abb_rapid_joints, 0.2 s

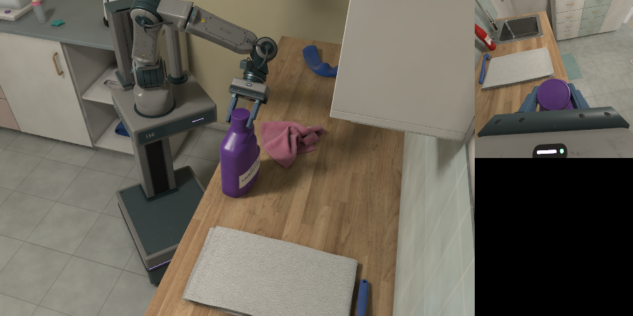R joints 15 28 62 102 -75 89 119, 566 110 267, 48 -62 -62, -79 -61 0, 56. Torso joints 548. Camera 1472 -361 1092, -64 33 -69, 46 89 -1
MoveAbsJ [14.8,28.4,62.1,101.8,-75.4,88.7,119.4], vmax, fine, tool0;
g_MoveTo 56.0;
Set_torso [547.8];

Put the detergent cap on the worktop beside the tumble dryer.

MoveAbsJ [28.6,23.0,71.0,112.5,-80.5,69.9,110.2], vmax, fine, tool0;
g_MoveTo 46.0;
